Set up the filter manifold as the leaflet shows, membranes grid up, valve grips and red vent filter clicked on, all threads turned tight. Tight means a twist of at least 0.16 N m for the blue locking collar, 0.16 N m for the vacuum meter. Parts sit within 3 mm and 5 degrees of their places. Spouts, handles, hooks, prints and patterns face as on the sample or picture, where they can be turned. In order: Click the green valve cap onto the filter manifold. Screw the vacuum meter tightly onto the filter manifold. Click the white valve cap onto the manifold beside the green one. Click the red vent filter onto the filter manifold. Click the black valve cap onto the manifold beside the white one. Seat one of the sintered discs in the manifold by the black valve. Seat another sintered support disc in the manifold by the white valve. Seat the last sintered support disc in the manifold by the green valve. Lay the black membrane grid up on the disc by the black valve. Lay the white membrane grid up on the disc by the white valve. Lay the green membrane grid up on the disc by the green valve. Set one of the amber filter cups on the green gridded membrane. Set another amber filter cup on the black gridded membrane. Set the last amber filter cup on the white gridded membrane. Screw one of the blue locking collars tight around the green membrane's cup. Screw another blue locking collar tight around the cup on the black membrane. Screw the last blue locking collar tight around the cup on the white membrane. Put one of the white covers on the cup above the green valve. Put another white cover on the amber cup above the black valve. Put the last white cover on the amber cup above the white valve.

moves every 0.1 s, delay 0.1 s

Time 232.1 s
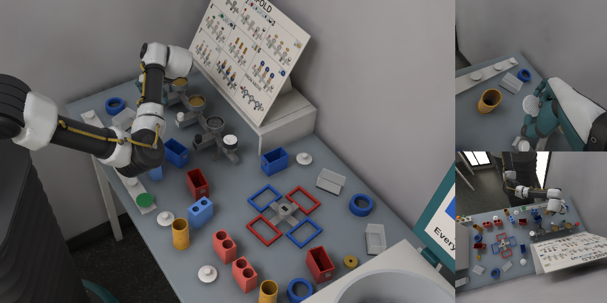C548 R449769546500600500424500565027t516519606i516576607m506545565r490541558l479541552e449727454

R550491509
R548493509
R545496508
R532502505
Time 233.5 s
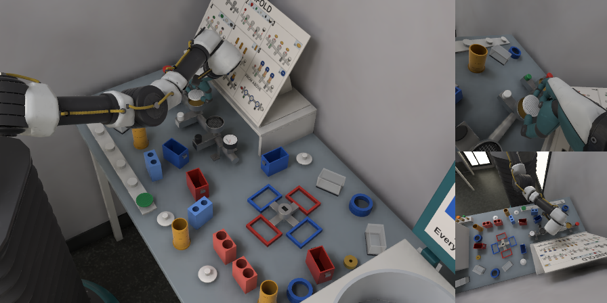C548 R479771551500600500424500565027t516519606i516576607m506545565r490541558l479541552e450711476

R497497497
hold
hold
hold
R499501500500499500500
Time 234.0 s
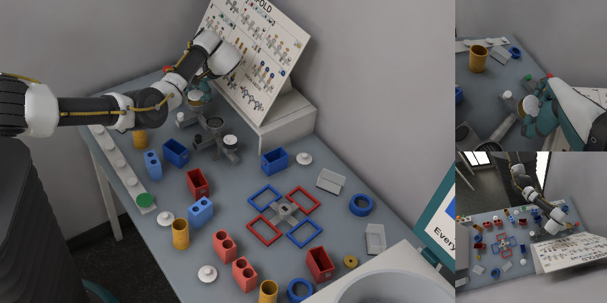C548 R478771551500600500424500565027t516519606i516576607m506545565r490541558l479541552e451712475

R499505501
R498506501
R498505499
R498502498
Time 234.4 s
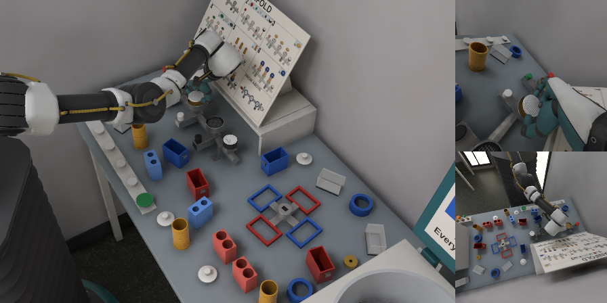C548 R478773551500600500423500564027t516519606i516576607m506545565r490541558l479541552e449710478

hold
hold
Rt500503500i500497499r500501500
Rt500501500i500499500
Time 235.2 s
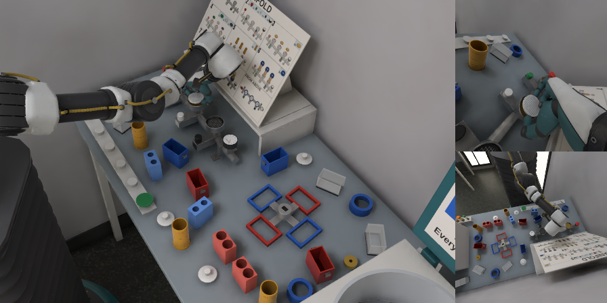C548 R478774552500600500423500564030t516517607i516579609m506545565r490541558l479541552e449709479

Rt500497503i500501502m500499504r500500502l500499502
Rm500500506r500498503l500499503
Rm500499507r500499506
Rm500500505
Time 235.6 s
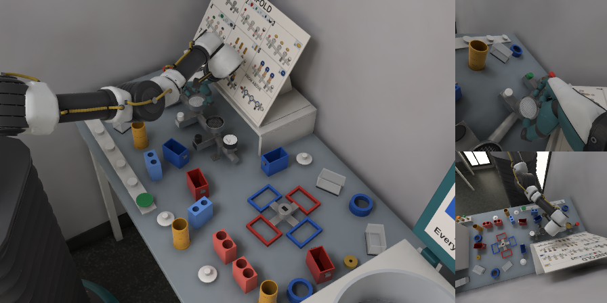C548 R478774551500600500423500564035t515513611i515581612m506544569r490540560l478540555e449709479

R498495498m500500504l500500502
R496488496501501500500m500500502r500500502
R492483494500504500500r500500502
R486486491500509500500l500500502
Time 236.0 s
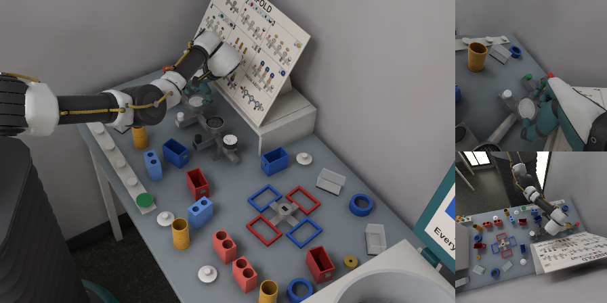C548 R478772551500600500424500565034t515513611i515581612m506544574r490540565l478540557e450711477

R481491490500513500500
R476495489500516500500
R474497489500518500500l501500501
R474499487501520500500l501500501
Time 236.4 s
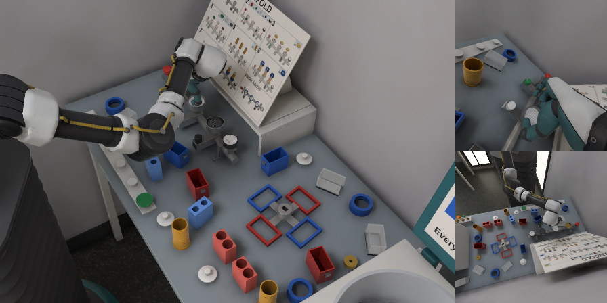C548 R470769547501600500438501579034t515513611i515581612m506544574r490540566l478539558e455718459

R476500483501520501500
R479500480500520501500
R482500478500520500500
R484500476500519500500
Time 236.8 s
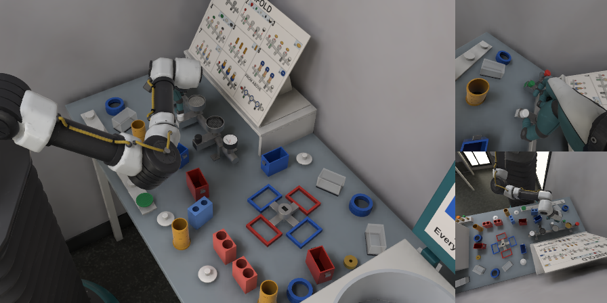C548 R461770540500600500463500593034t515513611i515581612m506544574r490540566l479539559e460720441

R486501475500519501500
R489501475500520501500
R490501474500520500500
R490501473500520500500
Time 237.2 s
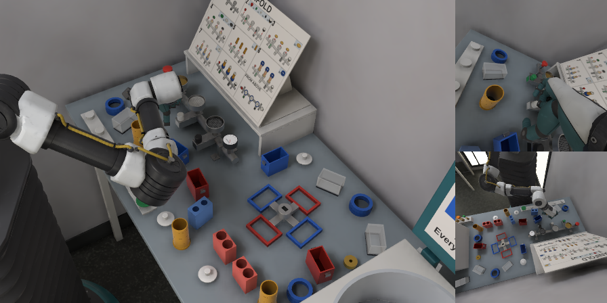C548 R456770530500600500490500599034t515513611i515581612m506544574r490540566l479539559e464715427

R491501473500520500500
R492501474500520501500
R493501474500520500500
R494501473500520500500
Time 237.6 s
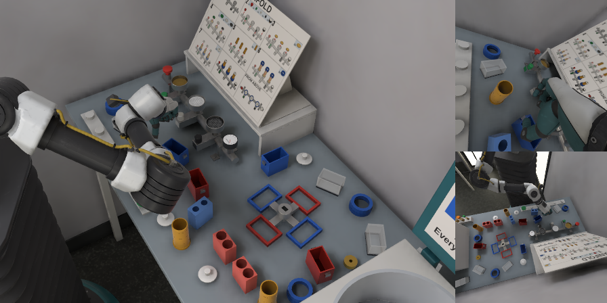C548 R452771518500600501518499598034t515513611i515581612m506544574r490540566l479539559e467708418

R494501474499519500500
R494501474499519500500
R495501474500520500500
R495502472500520500500
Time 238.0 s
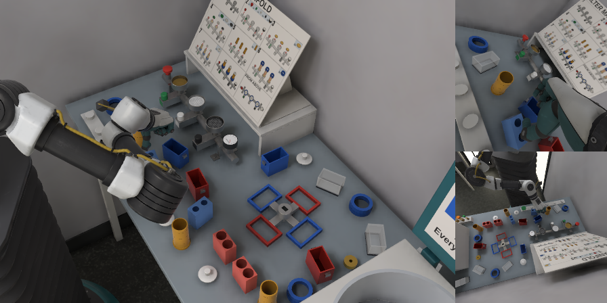C548 R450772507500600501545499589034t515513611i515581612m506544574r490540566l479539559e466707411

R495502473499519500500
R494502473499520500500
R494501474499520500500
R495501474500519500500
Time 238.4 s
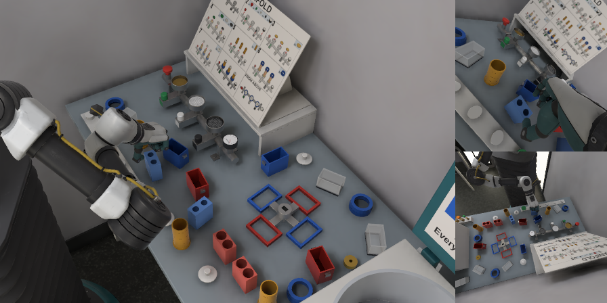C548 R449773495500600500569500573034t515513611i515581612m506544574r490540566l479539559e458714401

R495502474500519500500
R495504474499519500500
R494504474499519500500
R495505474499519500500
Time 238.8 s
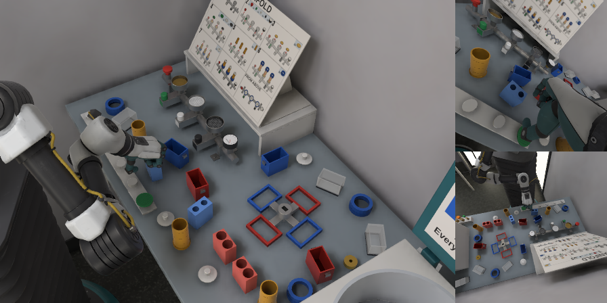C548 R447774484500600501586500551034t515513611i515581612m506544574r490540566l479539559e444724392

R495507474500520500500
R495510476500519500500
R495513478499517500500
R496517483499512500500
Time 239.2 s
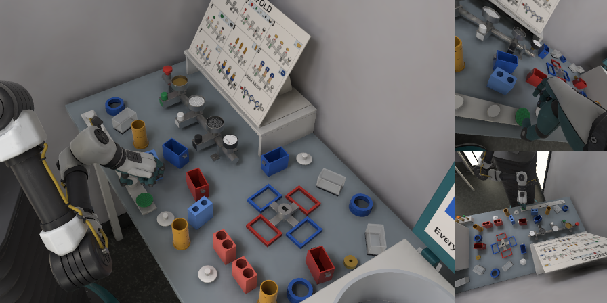C548 R445778473500600501597500525034t515513611i515581612m506544574r490540566l479539559e429730386

R498519490
R499517496
R499511499
R498505501
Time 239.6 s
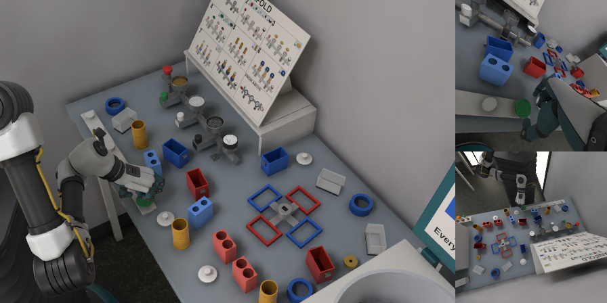C548 R445785468499600500598500518034t515513611i515581612m506544574r490540566l479539559e421731383

hold
R499499502500501499500
hold
R499499501500500500500
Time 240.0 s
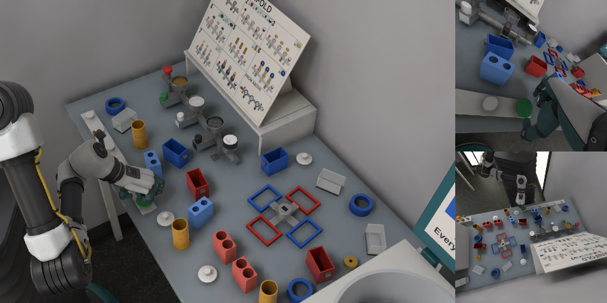C548 R445786469500600500598500517034t515513611i515581612m506544574r490540566l479539559e419732383

hold
hold
R499502501
R499506503
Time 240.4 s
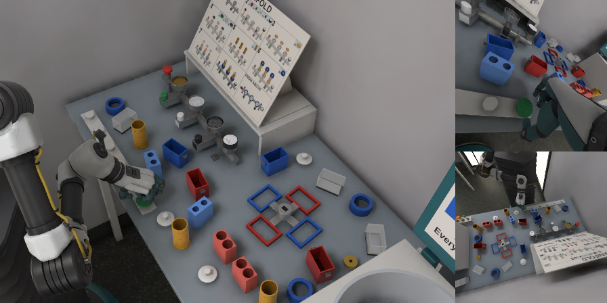C548 R445787469500600500598500518034t515513611i515581612m506544574r490540566l479539559e420732383

R499510503
R499512502
R499512501
R499509501
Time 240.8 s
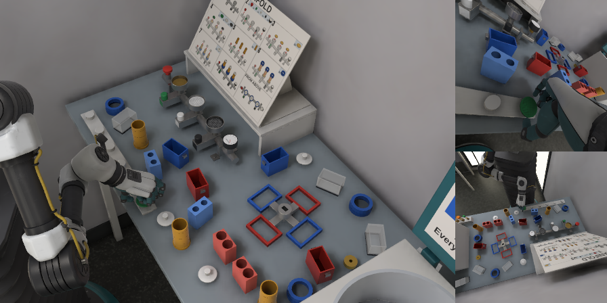C548 R445791469500600500598500518034t515513611i515581612m506544574r490540566l479539559e418733384

R499506501
hold
hold
hold
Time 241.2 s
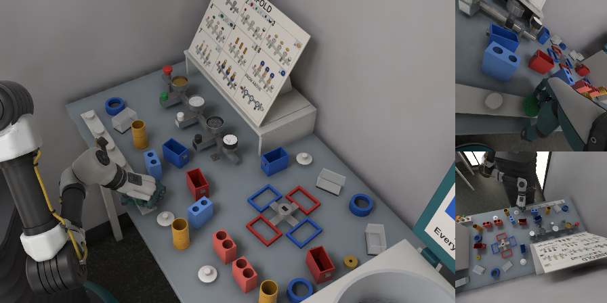C548 R445794469500600500598500518034t515513611i515581612m506544574r490540566l479539559e416734385

hold
hold
R500499503
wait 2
R499499501
hold
Rt500501498i500498497
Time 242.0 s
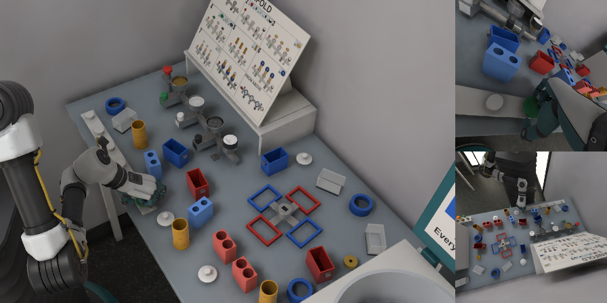C548 R445794470500600500598500518034t515513611i515581612m506544574r490540566l479539559e417734385

Rt501505496i501496496
Ri501496496
Rt501504497i501496498
Rt500505499i500496500
Rt500502499i500498499
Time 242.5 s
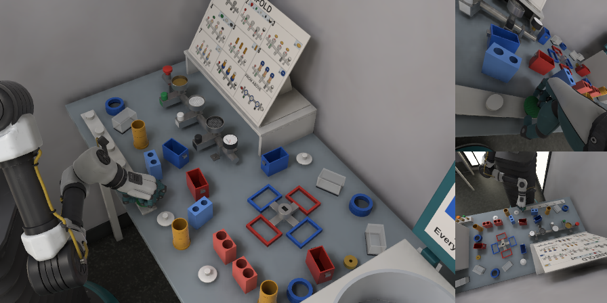C548 R445794470500600500598500518027t516518607i516576608m506544574r490540566l479539559e417734385

Rt500504500i501496499m500500497r500501498l500500498
R499497501t500503499r500500497
R499494501t500504499m500500497l500500497
R499487501i500496499m500500497r500500497
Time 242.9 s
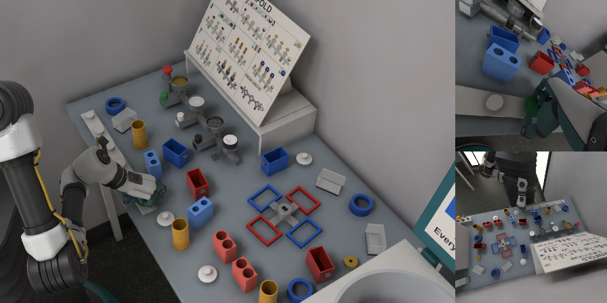C548 R445793470500600501598500518026t516518607i517576608m506544571r490540564l479540557e417734385

R499478502m500500497r500500497l501501498
R500467508m500500497r500500497l501501498
R502458516499500500500
R504458528m500500497r500501498l500500498
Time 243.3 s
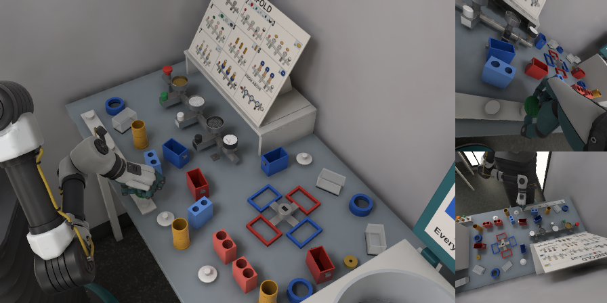C548 R445783472500600501598500518026t516519606i516576607m506544568r491540560l479540555e420733385

R505466538
R506476547
R507485552m500501499r499501499l500501499
R508491554
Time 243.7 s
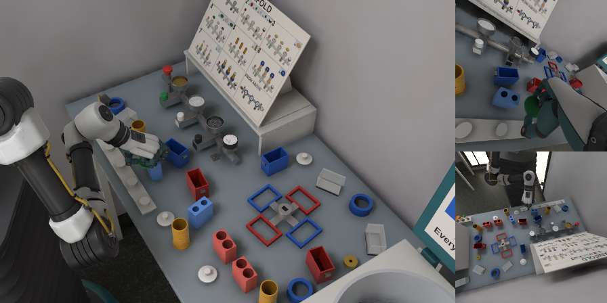C548 R448771488500600500598500518026t516519606i516576607m506544565r491541559l479540553e428739402

R508494555
R508495555r500501499
R508495554
R508496554
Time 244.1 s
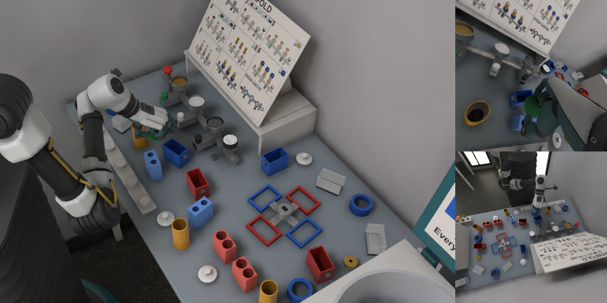C548 R452769511499600499598501518026t516519606i516576607m506545565r490542558l479541552e425746427

R508495554
R508495553
R508495553
R508495553
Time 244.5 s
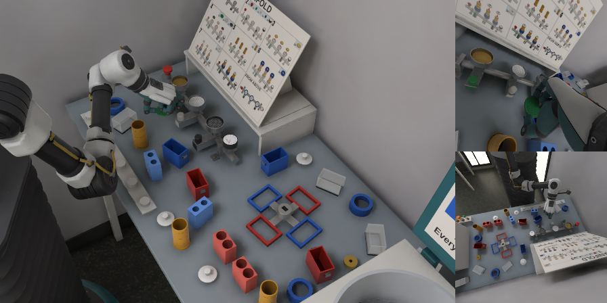C548 R456767533499600499598501518026t516519606i516576607m506545565r490542558l479541552e420745451

R508495553
R509495553
R508496552
R508498549
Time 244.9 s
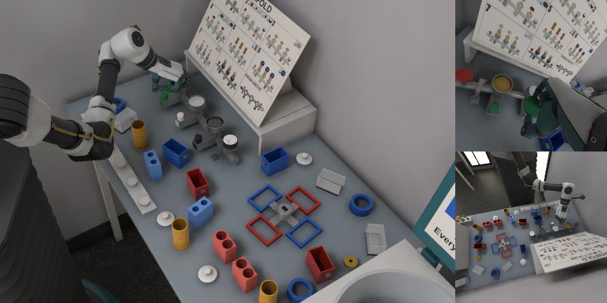C548 R460766556499600499598501518026t516519606i516576607m506545565r490542558l479541552e416737473

R507501544
R505504535
R503509523
R501512512
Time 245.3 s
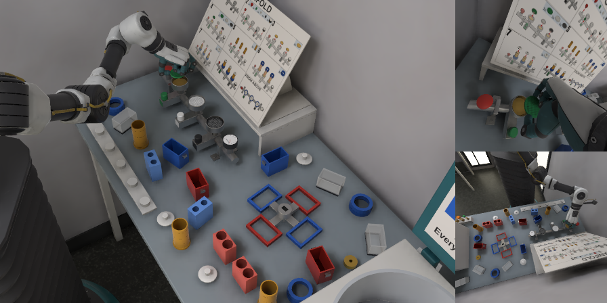C548 R463767574499600499598501518026t516519606i516576607m506545565r490542558l479541552e413723491

R500509503
R500504500
R500502498
hold
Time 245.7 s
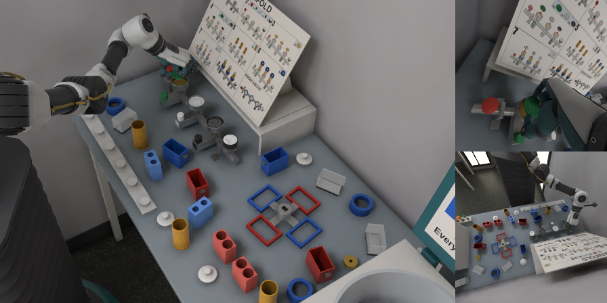C548 R464771576500600499598500518026t516519606i516576607m506545565r490542558l479541552e413718495

hold
R499498499
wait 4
R498497497
hold
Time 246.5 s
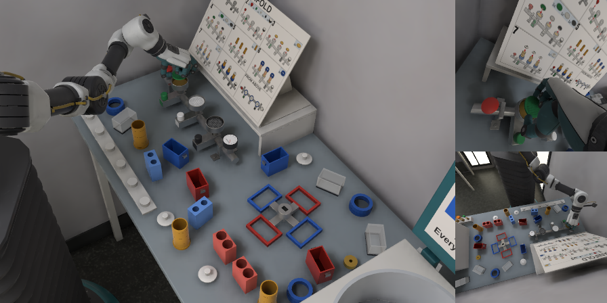C548 R464771576500600500598500518026t516519606i516576607m506545565r490542558l479541552e413719494

hold
hold
R499499498501500500500
R499500498502500500500
R499502497503500500500
